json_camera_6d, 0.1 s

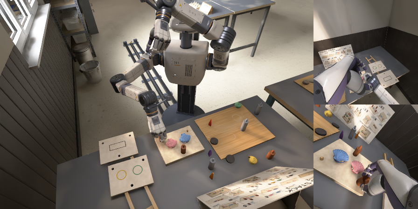R 25 169 970, 10 71 70, 34 64 -69, 20, tips 15 29 124, 24 64 125, 6 64 126, -10 43 56, -22 42 51. L -31 -224 781, -44 73 52, -26 -66 71, 29, tips 16 -16 124, 15 -77 126, 6 -43 74, -10 -40 66, -21 -39 60. Base. Camera 878, -8 -70 -71
{"right": {"position": [0.025, 0.169, 0.970], "rotation": [0.934, -0.309, 0.179, 0.343, 0.636, -0.691], "gripper": 0.020, "thumb": [0.015, 0.029, 0.124], "index": [0.024, 0.064, 0.125], "middle": [0.006, 0.064, 0.126], "ring": [-0.010, 0.043, 0.056], "little": [-0.022, 0.042, 0.051]}, "left": {"position": [-0.031, -0.224, 0.781], "rotation": [-0.861, -0.177, -0.476, -0.257, -0.657, 0.709], "gripper": 0.029, "thumb": [0.016, -0.016, 0.124], "index": [0.015, -0.077, 0.126], "middle": [0.006, -0.043, 0.074], "ring": [-0.010, -0.040, 0.066], "little": [-0.021, -0.039, 0.060]}, "base": [0.000, 0.000, 0.000]}

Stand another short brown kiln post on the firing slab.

{"right": {"position": [0.025, 0.169, 0.970], "rotation": [0.934, -0.310, 0.179, 0.343, 0.637, -0.690], "gripper": 0.028, "thumb": [0.014, 0.024, 0.124], "index": [0.024, 0.069, 0.125], "middle": [0.006, 0.069, 0.126], "ring": [-0.011, 0.043, 0.056], "little": [-0.022, 0.042, 0.051]}, "left": {"position": [-0.031, -0.224, 0.780], "rotation": [-0.861, -0.177, -0.477, -0.258, -0.657, 0.709], "gripper": 0.029, "thumb": [0.016, -0.017, 0.124], "index": [0.015, -0.077, 0.126], "middle": [0.006, -0.043, 0.074], "ring": [-0.010, -0.041, 0.066], "little": [-0.021, -0.039, 0.060]}, "base": [0.000, 0.000, 0.000]}
